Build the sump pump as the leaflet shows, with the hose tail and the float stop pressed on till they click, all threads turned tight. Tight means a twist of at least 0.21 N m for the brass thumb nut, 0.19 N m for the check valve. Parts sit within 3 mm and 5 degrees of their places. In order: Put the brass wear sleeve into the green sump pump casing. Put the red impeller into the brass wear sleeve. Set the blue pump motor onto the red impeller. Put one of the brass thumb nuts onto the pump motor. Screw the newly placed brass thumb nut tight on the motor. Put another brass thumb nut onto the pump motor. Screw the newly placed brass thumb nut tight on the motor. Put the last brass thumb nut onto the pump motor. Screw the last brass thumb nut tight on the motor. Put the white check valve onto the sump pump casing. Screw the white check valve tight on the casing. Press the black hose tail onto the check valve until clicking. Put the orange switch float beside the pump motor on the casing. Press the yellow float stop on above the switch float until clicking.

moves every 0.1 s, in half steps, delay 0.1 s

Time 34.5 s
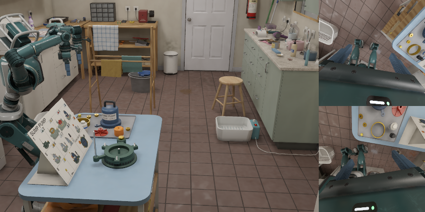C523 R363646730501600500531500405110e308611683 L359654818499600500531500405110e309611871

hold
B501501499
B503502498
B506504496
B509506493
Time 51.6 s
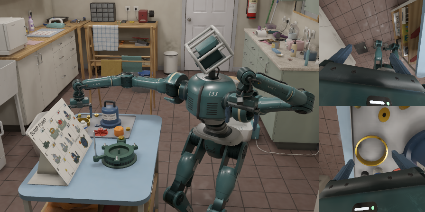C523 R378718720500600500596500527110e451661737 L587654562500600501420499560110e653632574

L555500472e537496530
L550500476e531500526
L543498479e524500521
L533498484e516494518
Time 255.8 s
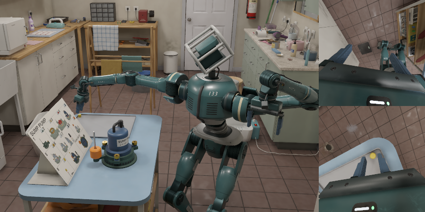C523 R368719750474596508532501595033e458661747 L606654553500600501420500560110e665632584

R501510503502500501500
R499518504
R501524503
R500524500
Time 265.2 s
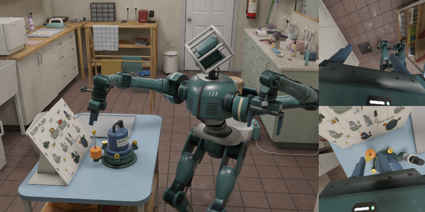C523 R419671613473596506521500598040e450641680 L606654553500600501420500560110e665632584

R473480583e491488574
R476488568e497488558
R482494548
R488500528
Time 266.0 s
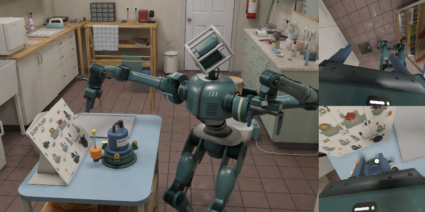C523 R411666634473596506521500598040e447638699 L606654553500600501420500560110e665632584

hold
R500500500
hold
hold
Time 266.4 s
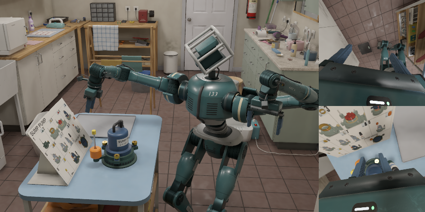C523 R411666634473596506521500598040e447638699 L606654553500600501420500560110e665632584

hold
hold
hold
hold
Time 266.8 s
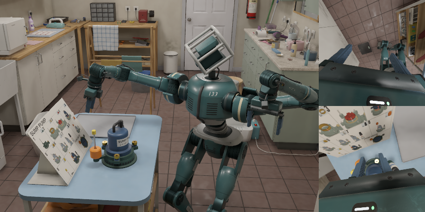C523 R411666634473596506521500598040e447638699 L606654553500600501420500560110e665632584

done
